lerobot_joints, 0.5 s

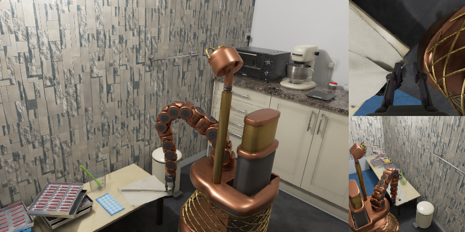R joints -31 19 -2 35 -7 -6 -91, 330 167 21, 0 0 -100, -75 -66 0, 30. Torso joints 289. Camera -800 1289 1196, 66 -66 -37, -69 -72 5
{"j1.pos": -30.8, "j2.pos": 19.4, "j3.pos": -2.1, "j4.pos": 35.0, "j5.pos": -6.9, "j6.pos": -6.0, "j7.pos": -90.6, "grip.pos": 31, "t1.pos": 288.6}

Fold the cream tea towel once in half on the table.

{"j1.pos": -29.6, "j2.pos": 16.9, "j3.pos": -0.6, "j4.pos": 34.2, "j5.pos": -4.7, "j6.pos": -2.4, "j7.pos": -87.3, "grip.pos": 31, "t1.pos": 288.6}
